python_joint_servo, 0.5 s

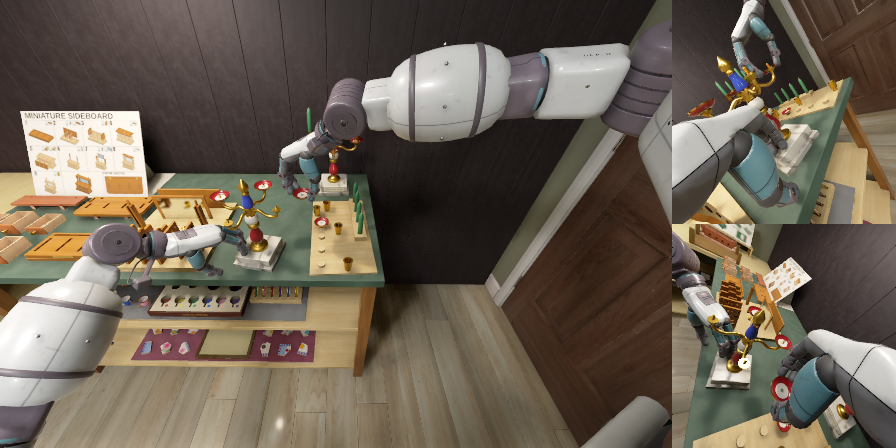R joints 141 53 -115 108 81 -44 31, 772 -184 207, 4 2 -100, 87 49 4, 43, tips 22 26 153, 33 89 154, 8 89 154. L joints 65 28 -31 94 79 -65 -42, 769 40 42, 13 -34 -93, -29 88 -36, 61, tips 22 -17 153, 30 -99 155, 6 -99 154. Torso joints 416. Base. Head -24 40. Camera 218 -35 559, 71 -32 -64, -41 -91 0
right.servo_j([2.458, 0.931, -2.013, 1.878, 1.407, -0.759, 0.546])
right.gripper.move(0.043)
right.move_thumb(0.022, 0.026, 0.153)
right.move_index(0.033, 0.089, 0.154)
right.move_middle(0.008, 0.089, 0.154)
left.servo_j([1.142, 0.494, -0.539, 1.641, 1.384, -1.140, -0.725])
left.gripper.move(0.061)
left.move_thumb(0.022, -0.017, 0.153)
left.move_index(0.030, -0.099, 0.155)
left.move_middle(0.006, -0.099, 0.154)
torso.move(0.416)
base.move(0.000, 0.000, 0.000)
head.move(-0.422, 0.690)

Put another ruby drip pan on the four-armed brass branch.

right.servo_j([2.522, 0.830, -1.997, 1.984, 1.248, -0.926, 0.995])
right.gripper.move(0.028)
right.move_thumb(0.022, 0.036, 0.152)
right.move_index(0.033, 0.084, 0.154)
right.move_middle(0.009, 0.084, 0.153)
left.servo_j([1.148, 0.489, -0.562, 1.616, 1.364, -1.157, -0.714])
left.gripper.move(0.046)
left.move_middle(0.006, -0.090, 0.155)
torso.move(0.418)
